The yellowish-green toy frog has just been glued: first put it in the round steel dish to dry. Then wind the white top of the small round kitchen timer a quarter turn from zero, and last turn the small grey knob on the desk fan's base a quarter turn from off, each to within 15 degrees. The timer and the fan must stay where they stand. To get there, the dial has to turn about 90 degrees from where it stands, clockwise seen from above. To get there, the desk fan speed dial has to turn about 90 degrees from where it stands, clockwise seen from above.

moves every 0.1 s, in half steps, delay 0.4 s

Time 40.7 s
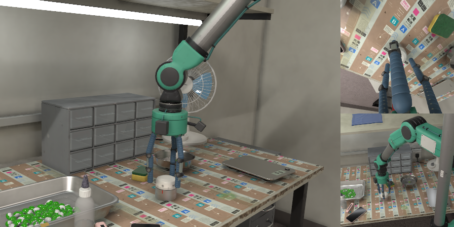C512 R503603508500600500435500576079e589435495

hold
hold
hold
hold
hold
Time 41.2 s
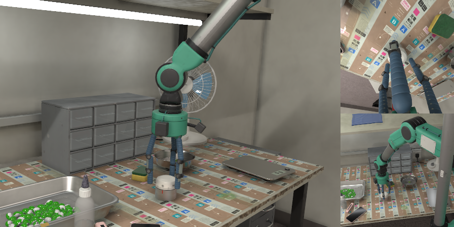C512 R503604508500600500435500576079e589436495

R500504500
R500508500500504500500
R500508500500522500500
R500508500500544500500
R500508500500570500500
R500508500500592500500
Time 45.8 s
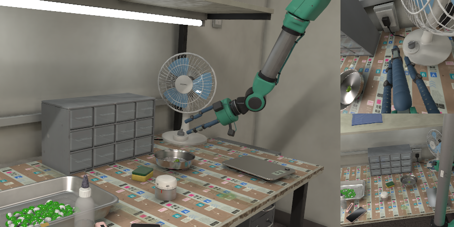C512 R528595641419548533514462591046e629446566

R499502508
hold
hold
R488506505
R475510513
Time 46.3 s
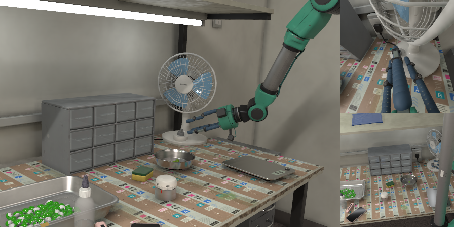C512 R530598655413537532512454588046e635462577

R465512516
R464508516500498500500
R470508509
R479506508
R489500503
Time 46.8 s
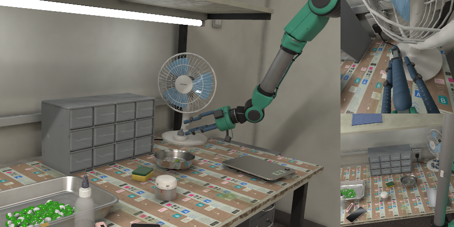C512 R526600657413537532513454588046e633464577

R497502501
hold
R500500500500500500484
hold
hold
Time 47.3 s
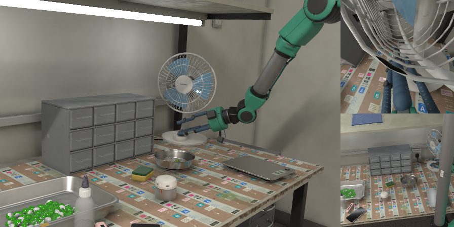C512 R520601659413537531512454588046e630469578

hold
R502498501
hold
R500498500500502500500
R499498497501510498490
R497498495501518498500
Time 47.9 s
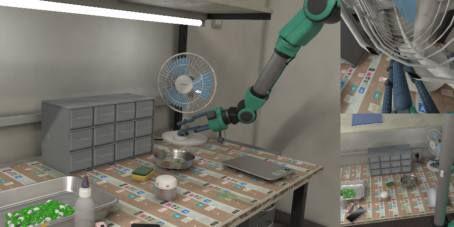C512 R520601659413538531512454588037e630470578

R497496495499524497500
R495496494496528499500
R495496496496530499500
R495498496496528499500
R495498496496528499500
R494498498496526499500
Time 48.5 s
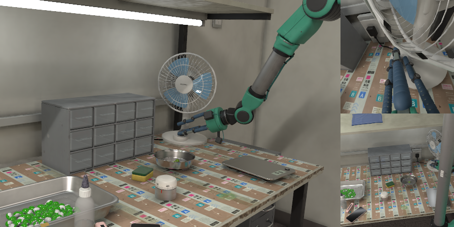C512 R520601659419539543523453585036e627467572

R494496498496526501500
R494496498496526501500
R492496498496526501500
R492498498496526499500
R492498498496526499500
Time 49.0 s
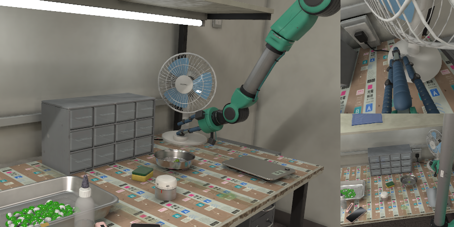C512 R520601659435541564545453576036e619465562

R492496499496528501500
R492498499497528501500
R492498499497528501500
R492496499496530501500
R493496502496532501500
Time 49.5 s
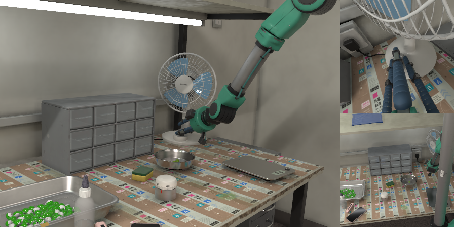C512 R519601659455544578564454562037e610465555

R493496502497532501500
R493498502497532501500
R493498502497534501500
R493498502497534501500
R495498503497532501500
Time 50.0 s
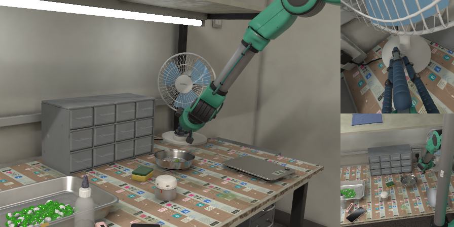C512 R519601659481547586579456542037e601468550

R497498503497532501500
R499500502497528503500
R502500501499520504515
R502500501499510502509
hold
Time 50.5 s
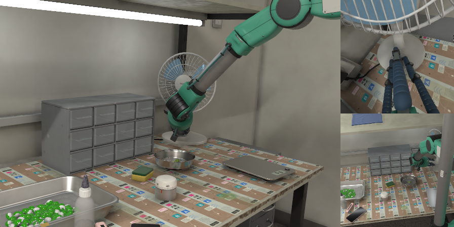C512 R519601659510550586588456515037e592479547

hold
R502498501502500501500
hold
hold
hold
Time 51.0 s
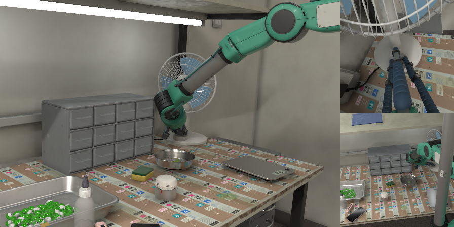C512 R519601659524552582590457501037e590488546

hold
hold
hold
R500490475
R502478448500500500514
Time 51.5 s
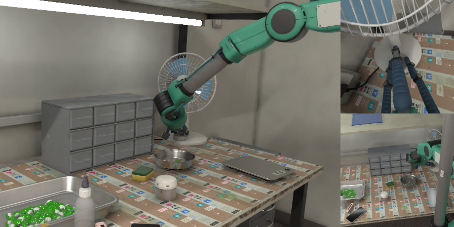C512 R519601659524551583590457501046e590488546

R518464430
R539462424498502499527
R551458426498502499500
R551460432498502499516
R543470444
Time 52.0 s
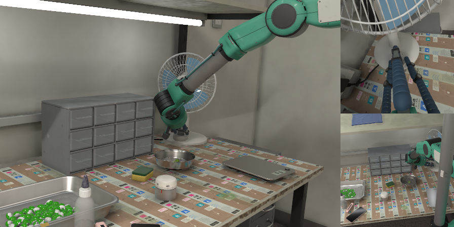C512 R519599654523551583590457501046e589482544

R533478456
R520488477
hold
hold
R500500500
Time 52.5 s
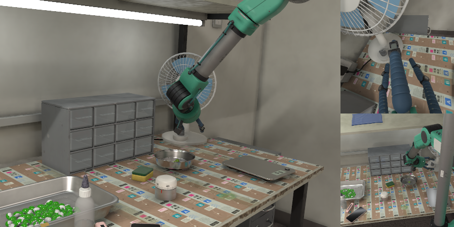C512 R530589635522551583591458502080e592457535

hold
hold
R502498501
hold
R500498500
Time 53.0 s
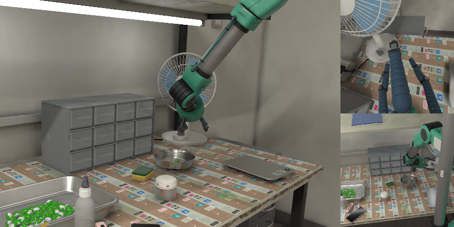C512 R533587632524552582590457501080e592454534

hold
hold
hold
hold
hold
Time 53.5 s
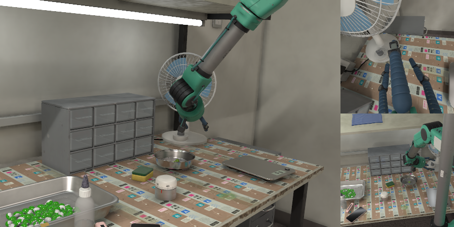C512 R533587632524552582590457501080e592454534

hold
hold
hold
hold
hold
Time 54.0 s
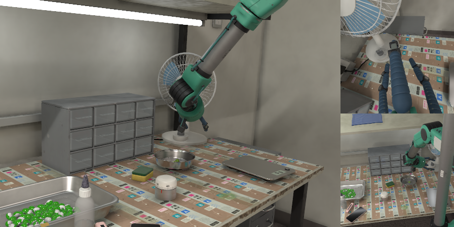C512 R533587632524552582590457501080e592454534

hold
hold
hold
hold
hold
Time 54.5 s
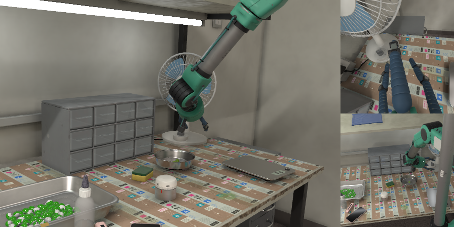C512 R533587632524552582590457501080e592454534

hold
hold
hold
hold
hold
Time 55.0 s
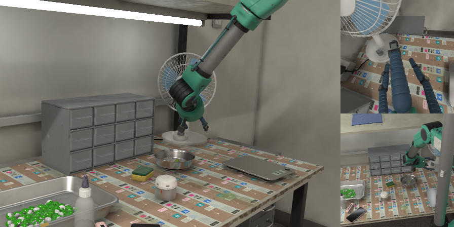C512 R533587632524552582590457501080e592454534

done
